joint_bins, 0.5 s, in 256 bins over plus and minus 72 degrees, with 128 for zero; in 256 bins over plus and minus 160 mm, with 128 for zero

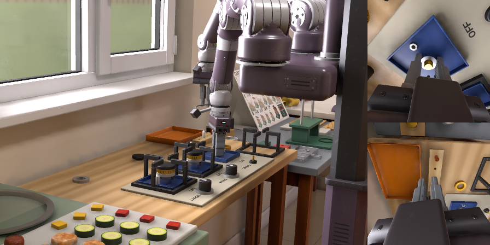R joints 26 60 12 73 1 34 51, 493 -399 140, 0 1 -100, -98 -21 0, 12. L joints -53 70 27 57 -1 26 -87, 333 -174 28, 0 1 -100, -63 78 0, 29. Torso joints 874. Base. Camera -432 1540 514, 45 -87 -21, -88 -47 3

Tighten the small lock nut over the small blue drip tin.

128 128 128 127 128 128 128 71 128 128 128 128 127 128 129 171 128 128 128 128
